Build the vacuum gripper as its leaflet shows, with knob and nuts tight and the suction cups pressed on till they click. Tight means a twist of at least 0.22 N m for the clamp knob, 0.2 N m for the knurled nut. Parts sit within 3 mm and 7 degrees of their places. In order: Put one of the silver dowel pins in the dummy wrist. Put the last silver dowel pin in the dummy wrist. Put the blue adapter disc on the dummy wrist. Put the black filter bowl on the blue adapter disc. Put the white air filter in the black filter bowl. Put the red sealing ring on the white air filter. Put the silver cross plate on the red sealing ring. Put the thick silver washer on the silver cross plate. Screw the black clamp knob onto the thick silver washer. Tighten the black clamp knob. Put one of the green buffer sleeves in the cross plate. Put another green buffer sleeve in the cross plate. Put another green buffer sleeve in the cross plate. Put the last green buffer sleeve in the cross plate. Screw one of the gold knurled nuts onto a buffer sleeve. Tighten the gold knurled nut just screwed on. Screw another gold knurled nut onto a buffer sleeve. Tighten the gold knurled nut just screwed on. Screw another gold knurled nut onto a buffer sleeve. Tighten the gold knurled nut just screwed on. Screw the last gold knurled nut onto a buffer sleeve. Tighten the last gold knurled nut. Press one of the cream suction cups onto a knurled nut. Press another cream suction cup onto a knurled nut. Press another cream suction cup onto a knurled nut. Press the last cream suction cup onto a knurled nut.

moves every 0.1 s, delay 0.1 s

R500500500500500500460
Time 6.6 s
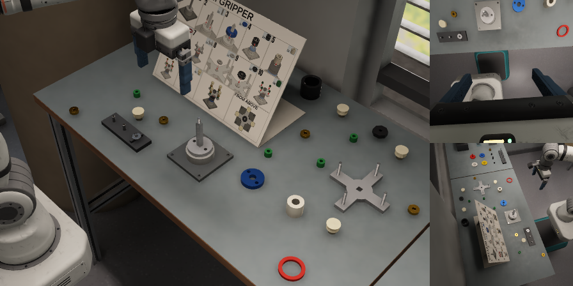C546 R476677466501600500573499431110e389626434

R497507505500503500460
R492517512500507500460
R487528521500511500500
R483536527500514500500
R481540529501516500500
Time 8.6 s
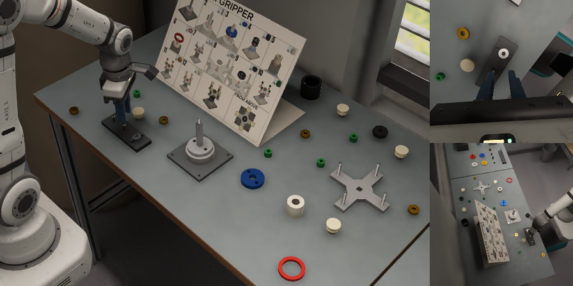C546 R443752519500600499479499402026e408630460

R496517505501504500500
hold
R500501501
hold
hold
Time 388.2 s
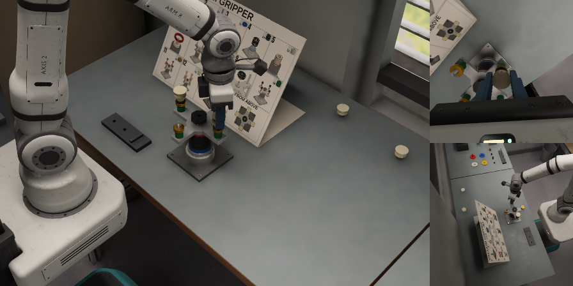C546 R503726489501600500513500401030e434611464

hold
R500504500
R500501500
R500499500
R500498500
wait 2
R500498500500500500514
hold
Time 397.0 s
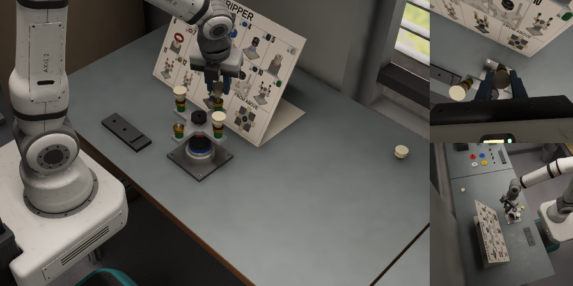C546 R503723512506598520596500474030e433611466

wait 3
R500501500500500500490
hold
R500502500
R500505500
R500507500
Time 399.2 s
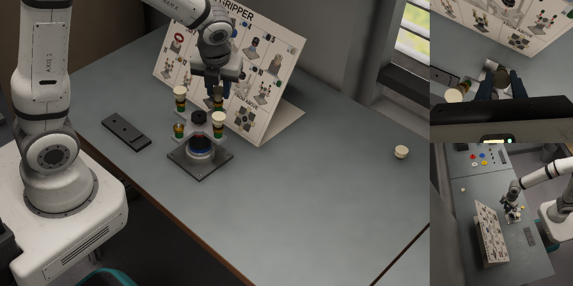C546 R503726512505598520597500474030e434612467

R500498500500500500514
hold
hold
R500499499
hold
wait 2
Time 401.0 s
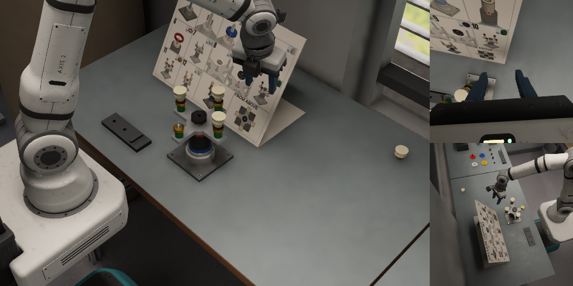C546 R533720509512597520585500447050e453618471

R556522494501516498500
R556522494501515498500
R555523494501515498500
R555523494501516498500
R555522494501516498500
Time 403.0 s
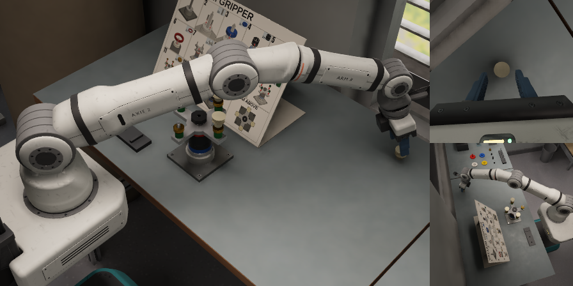C546 R615756500530595506521500402050e509681478

R504507500
R508515500
R508520500
R506517501
R503509501
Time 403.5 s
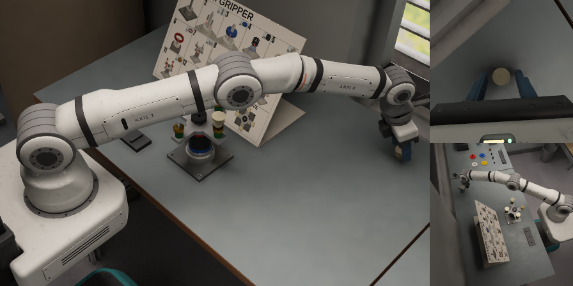C546 R618763500530595506521500402050e511690478

hold
R500500500
R499500500500500500474
R500500500
hold
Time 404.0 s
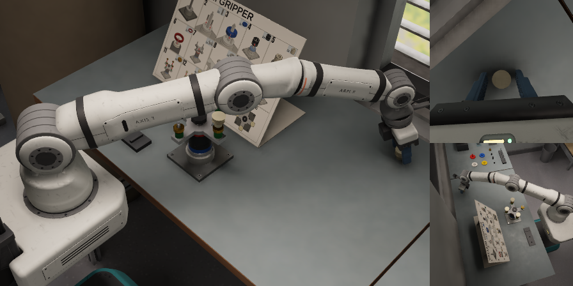C546 R618764500530595506521500402048e511692478

hold
hold
hold
hold
hold
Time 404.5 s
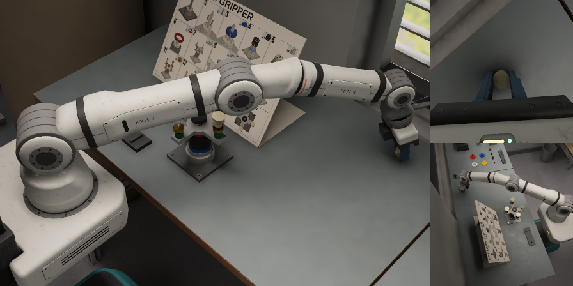C546 R618764500530595506521500402026e511692478

hold
R500495500
R498489500
R489480499500502500500
R476475498500504500500
R461473496500507500500
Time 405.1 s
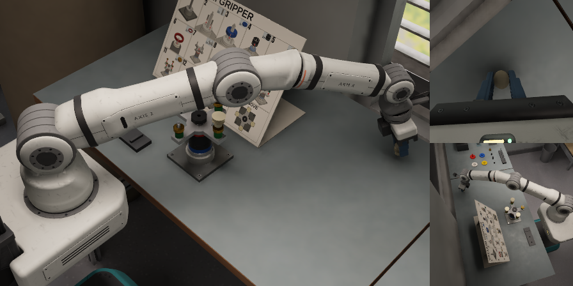C546 R616759500530595506519500402025e510686478

R451475495500509500500
R446477495499510500500
R445478495499510500500
R445479495500510501500
R446479495500510501500
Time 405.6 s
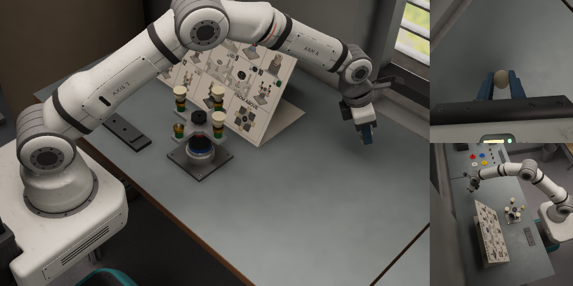C546 R587745498532595501501500400025e490646477

R447478495500510501500
R447478495500510501500
R446478495499510501500
R446479495499510501500
R446479496500510501500
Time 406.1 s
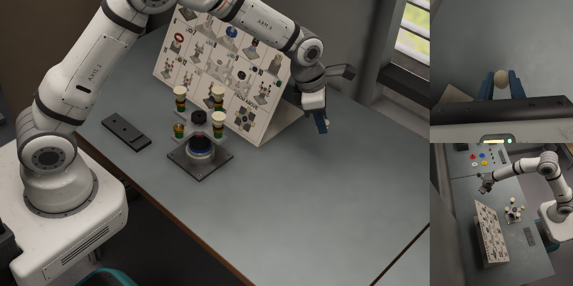C546 R562735495531595495485500401025e473629475

R446479495500510501500
R447478495500510501500
R447478495499510501500
R447478495499510501500
R446478495499510501500
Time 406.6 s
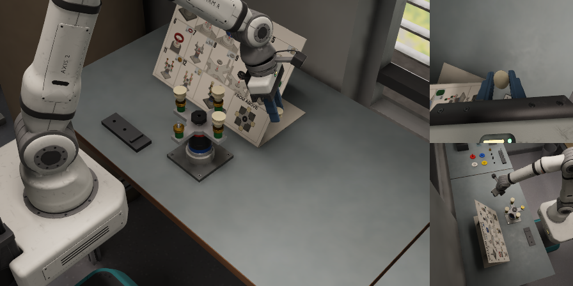C546 R534724493530595490468500405025e449616471

R446478496500510501500
R447478496500510501500
R447478495500510501500
R446479495500510501500
R445484496500510501500
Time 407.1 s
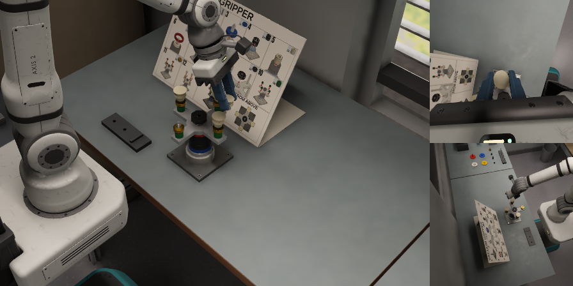C546 R503712490528595485451501413025e418609459

R446491496499510501500
R453509496499509501500
R464525497500507501500
R479530499500505501500
R491525500
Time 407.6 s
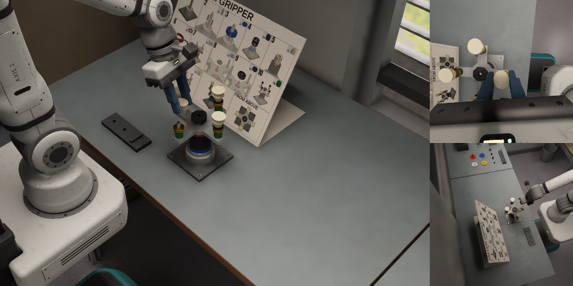C546 R482718488525595481439500421025e408609452

R498514500
R500505500
R500500500
R500500500500500500505
hold
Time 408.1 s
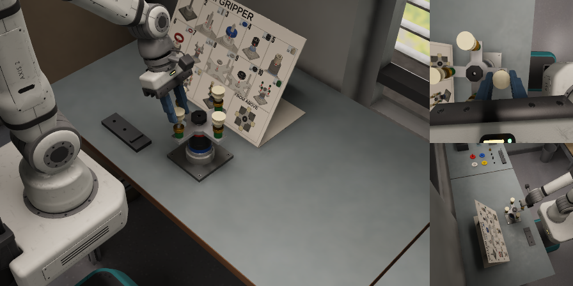C546 R481722488524595481439500421029e410609453

R500501500
R499502501
R499504501
R500505500500500500504
R500504500
hold
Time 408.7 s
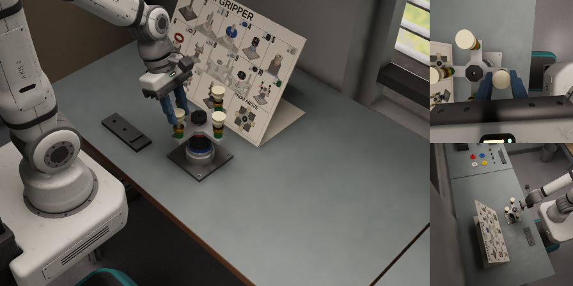C546 R481724488524595481439500421030e411609454

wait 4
R500501499500500500490
hold
R500503499
R500505499
R500507500
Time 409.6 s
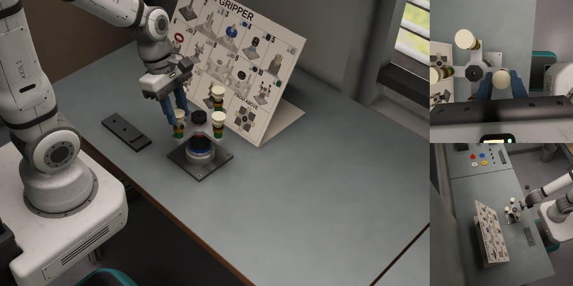C546 R481724488525595482439501421030e411609454

R500508500
R500509500
R500510500
R500508500
hold
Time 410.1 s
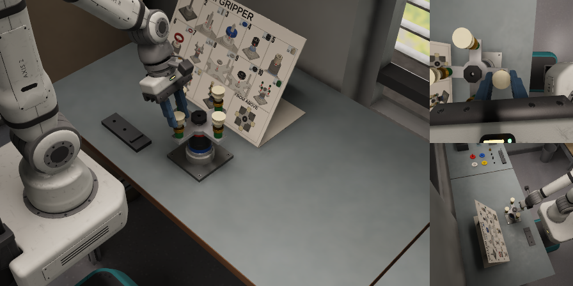C546 R481726488525595481439500421030e413609456

hold
R500504500
R500501500
R500499500
R500498500
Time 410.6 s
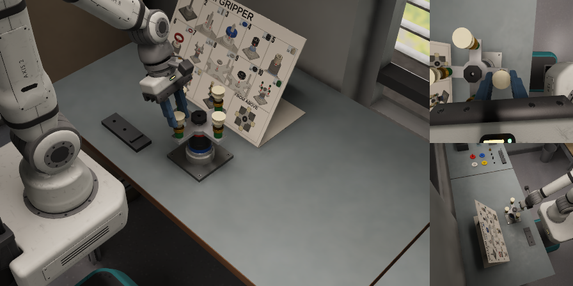C546 R481726488525595481439500421030e412609455

hold
hold
R500498500500500500514
hold
hold
hold
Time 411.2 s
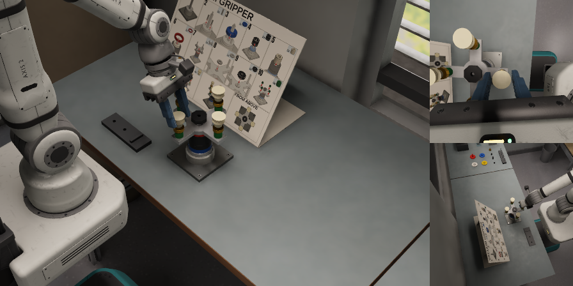C546 R481725488524595481439500421044e412609455

hold
hold
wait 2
R500489500
R500476500500500500540
R497464499502500502540
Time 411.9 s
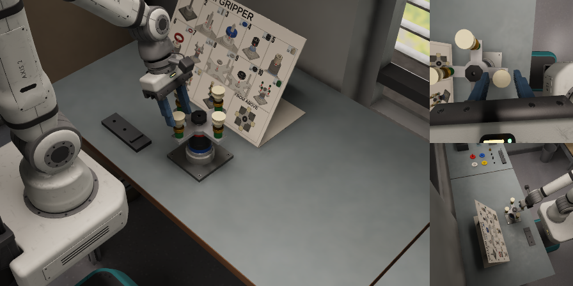C546 R481721488524595481439500421044e409609453

R494459499504500505540
R490460498506500509540
R487465498508500511532
R487470497509500512500
R488474497509500511500
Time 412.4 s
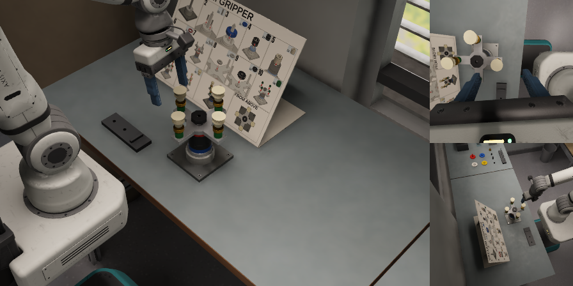C546 R476703487512599491439500421081e398611446

R490480498507500509500
R493485499504500506500
R497492500502500504500
hold
R500500500
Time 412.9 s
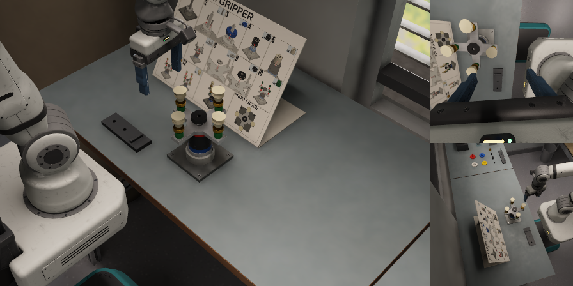C546 R473695486500600500439500421090e393612446

hold
hold
hold
hold
hold
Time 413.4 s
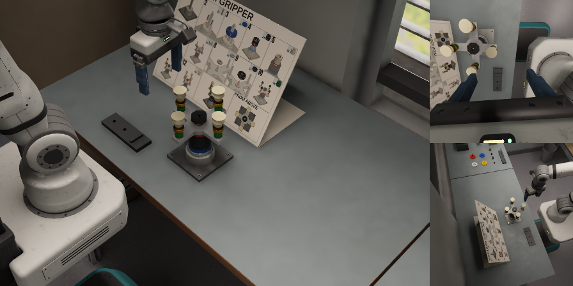C546 R472695486500600500439500421090e393612446

hold
hold
hold
hold
hold
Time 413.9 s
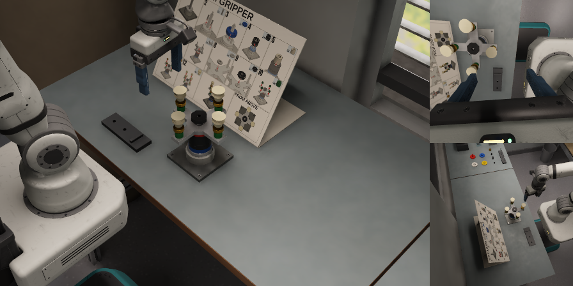C546 R472695486500600500439500421090e393612446

done
